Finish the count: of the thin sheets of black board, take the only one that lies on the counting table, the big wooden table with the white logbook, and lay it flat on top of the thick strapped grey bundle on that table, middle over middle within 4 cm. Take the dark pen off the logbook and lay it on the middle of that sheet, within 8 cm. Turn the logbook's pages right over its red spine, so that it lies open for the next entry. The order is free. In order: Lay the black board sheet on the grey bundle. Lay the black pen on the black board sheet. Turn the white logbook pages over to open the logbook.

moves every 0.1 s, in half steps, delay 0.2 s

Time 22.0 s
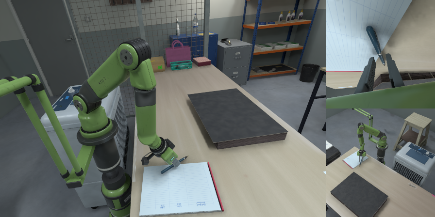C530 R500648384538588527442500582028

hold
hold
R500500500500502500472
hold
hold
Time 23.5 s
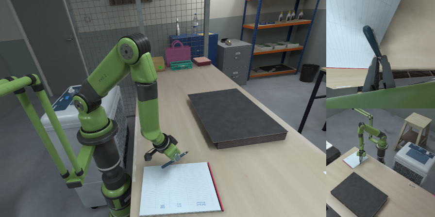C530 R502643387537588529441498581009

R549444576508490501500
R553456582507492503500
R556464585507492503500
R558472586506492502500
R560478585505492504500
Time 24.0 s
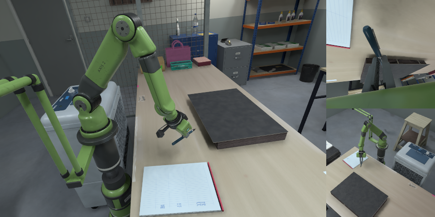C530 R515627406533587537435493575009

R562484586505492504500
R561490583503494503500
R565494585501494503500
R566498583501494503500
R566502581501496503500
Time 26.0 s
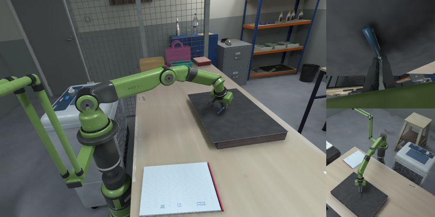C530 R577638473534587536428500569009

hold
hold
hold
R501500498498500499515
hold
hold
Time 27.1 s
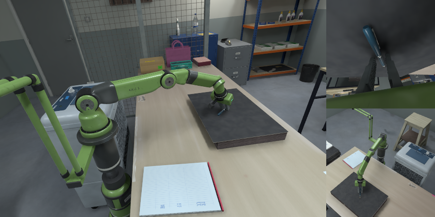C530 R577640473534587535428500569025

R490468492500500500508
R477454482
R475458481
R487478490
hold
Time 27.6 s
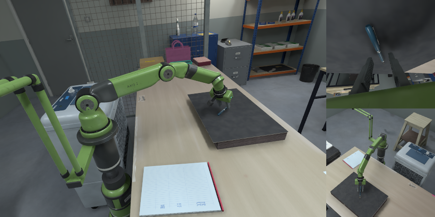C530 R575633471534587535428500569039

hold
hold
R476482484507512509500
R453466468512524518503
R445460454514528519500
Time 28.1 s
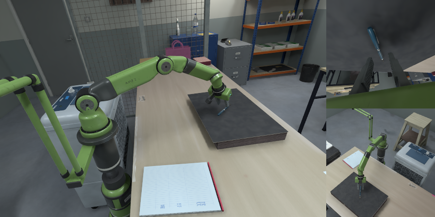C530 R573630469534587535429499570039

R446466448512530518508
R451470441513532516500
R453476440511534515506
R457480435512534513500
R458480433511534511506
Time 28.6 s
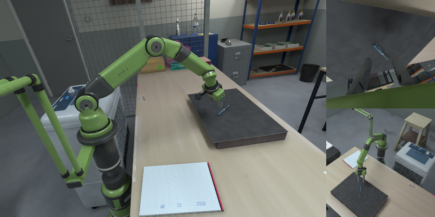C530 R559621456530588538453480586051

R460484434509534510500
R461486432511536511507
R463488431511536511500
R463488431510536508506
R465492432508534507500
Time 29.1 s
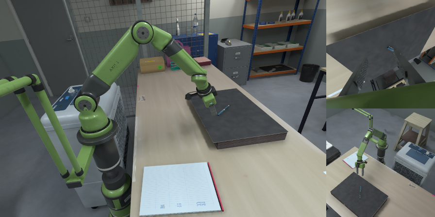C530 R547616437534587536486467593068

R466494430508536507506
R467496428508536507500
R467496428508536507505
R467496426508536507500
R467500426508538507506
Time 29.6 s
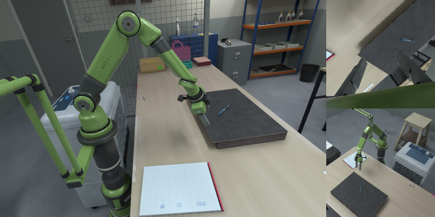C530 R538614418539587531520459589082

R468502429509536506500
R468502429507536505506
R469504427507538505500
R469506427507538505506
R471508428507536505500
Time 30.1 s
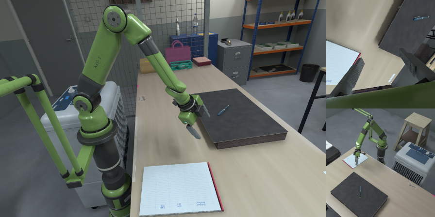C530 R529613398544587523552455573097

R472512426505536504500
R471514428505536504500
R470516430507538505500
R472522430507538505500
R473526433505536504500
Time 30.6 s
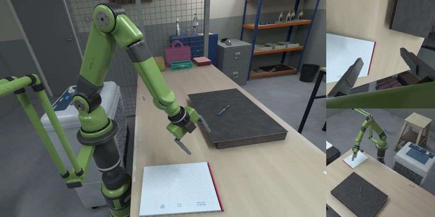C530 R521616378547587512575453547103

R473534433506538507500
R475542440508536507500
R480552453510534508500
R486558466510532508500
R492540482507520505500
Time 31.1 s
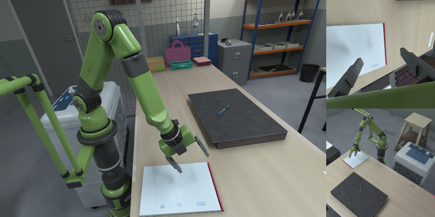C530 R514626361545589503588455515103

hold
hold
hold
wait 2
R502532501
R501562503
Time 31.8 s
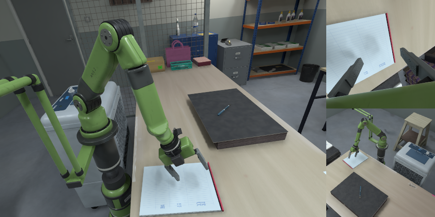C530 R513632357542591501591458502103

R499556502
R500532500
R501514503
R505508509
R512506529500498500500
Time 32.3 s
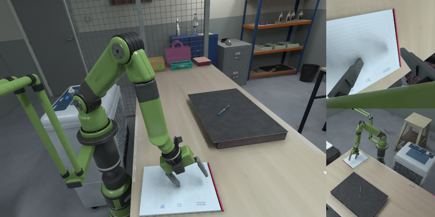C530 R513643358542591501591458502102

R523506550501496498500
R528508559503496497500
R528506559503496497500
R527506561503496497500
R527506561502496496500
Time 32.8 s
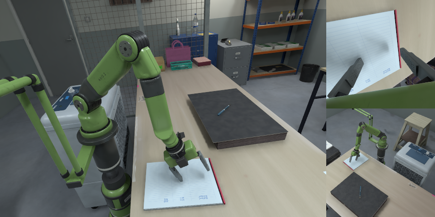C530 R516643366541591501591459505102

R527506561502496496500
R525506560503496497500
R527506561503496497500
R527506556
R521506545503498497500
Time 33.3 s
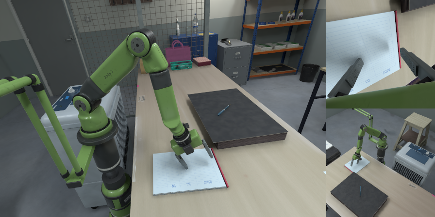C530 R523643381541591503591459509102

R512506529503498497500
R507506516
hold
hold
hold
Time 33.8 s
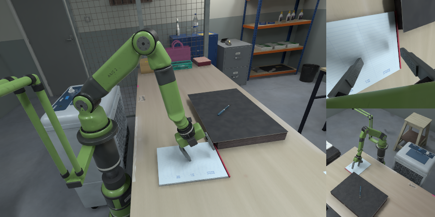C530 R527643390541591504591459511102

R503492503
R498478506501500498500
R474480515495498502500
R448488526489498506500
R434496529485498509500
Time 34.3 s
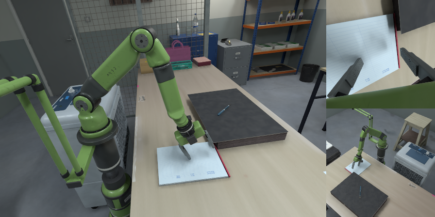C530 R526640391541591504591459511103

R431498530485496511500
R426500533484496513500
R420504537483496515500
R418510538481496514500
R415516539481496516500
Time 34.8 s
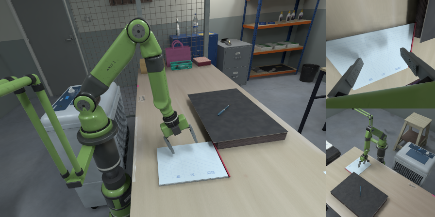C530 R508639400531595492594471519103

R416522537481498516500
R424526534484498513500
R453518520491498507500
R485506505497500503500
hold
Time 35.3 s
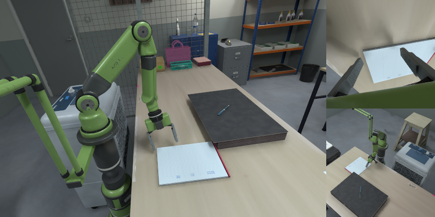C530 R486644410520595477595486527103

hold
R504510500
R508522497
R508520497
R511512500
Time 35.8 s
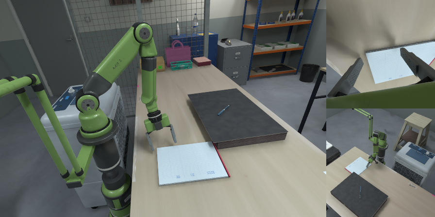C530 R486646410520595476596487526103

R514506502
R518502503
R514500503
R510498502
hold
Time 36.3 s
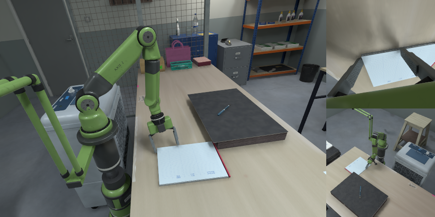C530 R489649409518595476596488526104

hold
R510496502
R508492501
R508486501499498497500
R510482502495500496500
R511474500491506490500
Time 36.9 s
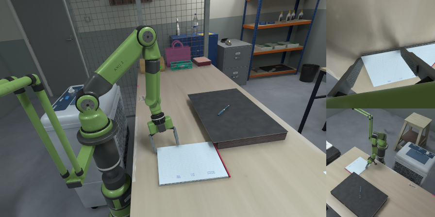C530 R489648409518595476596488525104

R514466497488514487500
R515458495486520481500
R517450494485522479500
R519442497485518474500
R520436499483514472500
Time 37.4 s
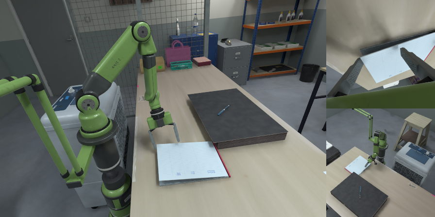C530 R490641408521591465597483516104

R523430501481510473500
R526428504481506473500
R528428505481504473500
R527432502483504474486
R525442497486504477500
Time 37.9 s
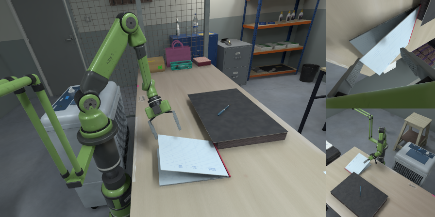C530 R493624407534578448593465508103

R521450491487504479465
R522458488489504480500
R525462486489506480460
R527468487491506479460
R525474486493504480460
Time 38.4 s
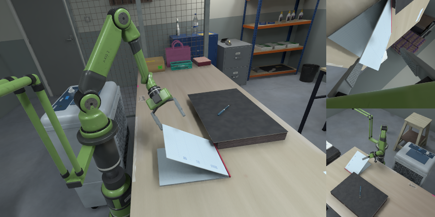C530 R499609406545563437585448509102

R524482488496504483460
R519486490496504488460
R513492495498502495460
R507496499498500499465
hold
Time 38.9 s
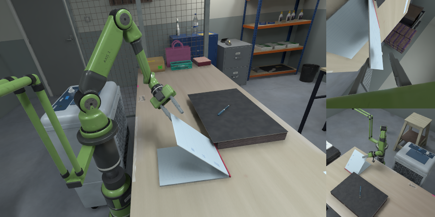C530 R506603403551552431576436508034

hold
R500500500500498500500
hold
hold
R508486486499502508500
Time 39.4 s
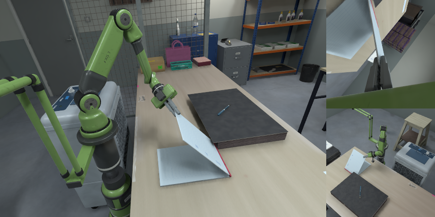C530 R507602402551551431576436508003

R516474472498502516500
R522466457495504522500
R527464450497506524500
R534464449496504526500
R536468450495502528500
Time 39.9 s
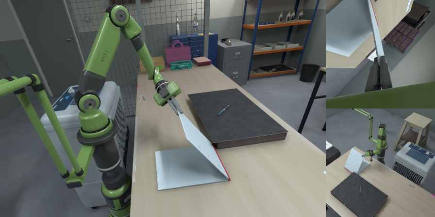C530 R510598397544556430583445508003

R537470450496502526500
R540474449496504526500
R544478451496502526500
R546482452496502526500
R549486459496502526500
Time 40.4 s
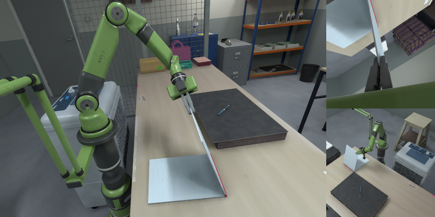C530 R519590383523565427595470504003

R551490469497500524500
R551494480497498523500
R547498487496498520510
R528500494497498512508
R512498498
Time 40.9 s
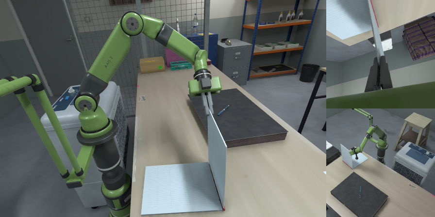C530 R532587374503568427600497501003

R503498499
hold
hold
R504502502497500501508
R517504500486498507500
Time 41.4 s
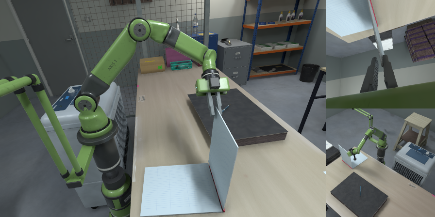C530 R536587373500567426600502502014

R530508499474494515512
R535520505467490517500
R530532510466488514509
R527540507469486513500
R530542501471484514500
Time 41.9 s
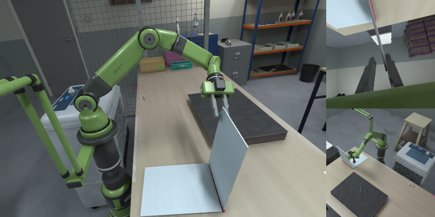C530 R541589373498554416599512505026

R530540499472482515500
R530538499474480515506
R529534497476480516500
R531532498477478519503
R533528498480478522500
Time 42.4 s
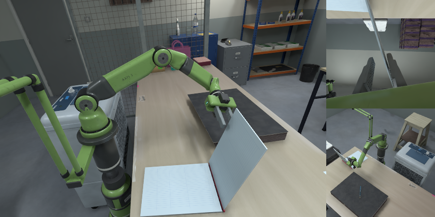C530 R549600374506529405595528515036

R533528498484478524504
R533530498486476524500
R532530500488476525504
R532526500491476527500
R532526500494474526505
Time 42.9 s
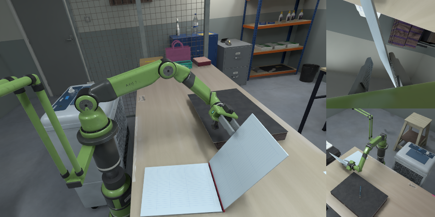C530 R558608373522515404582550526043

R530528499496476526500
R530530501498476527504
R530532501499478528500
R528532501501478530505
R526534500502478531500
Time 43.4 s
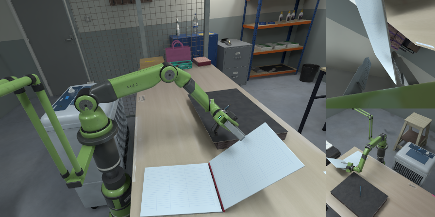C530 R567616373539517410560570539057

R524534499502480531504
R522534500502482531500
R521534502504482532506
R521536502506482533500
R519536501507484531505
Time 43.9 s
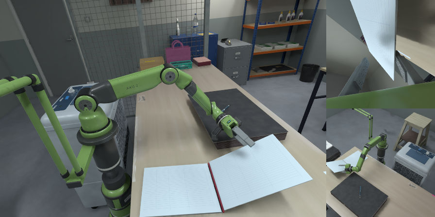C530 R574625374549531418529583548066

R515536500507484531500
R515536500506484533505
R513534501509484532500
R511530505511482531504
R505522509514486529500
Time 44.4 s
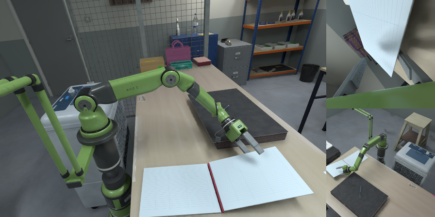C530 R579635374549550428495583555083

R497516512517492528500
R491512516518498531500
R486506518518502529500
R484504524512500518500
R488502525503500508503
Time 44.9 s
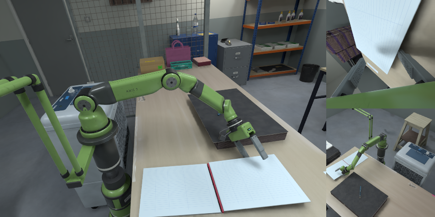C530 R580641376538572441468570564087

R494502519
R498500506500500500500
hold
hold
hold
